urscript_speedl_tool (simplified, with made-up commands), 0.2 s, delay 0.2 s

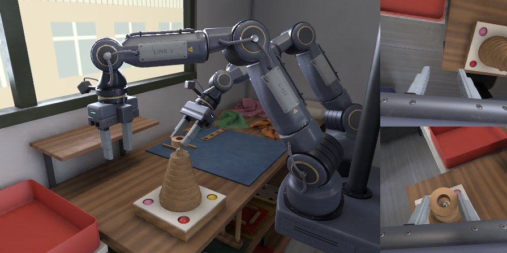R -32 331 818, -58 70 -42, -58 0 81, 49. L -173 282 631, 1 100 0, 56 0 83, 50. Base. Camera 591, 0 34 94, 100 0 0

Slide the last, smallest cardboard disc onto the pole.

right: speedl(in_tool([-0.042, 0.000, 0.042, 0.00, 0.00, 0.00]), a=5)
right: rq_move(146)
left: speedl(in_tool([0.000, 0.000, 0.000, 0.00, 0.00, 0.00]), a=5)
left: rq_move(140)
set_base([0.000, 0.000, 0.00])
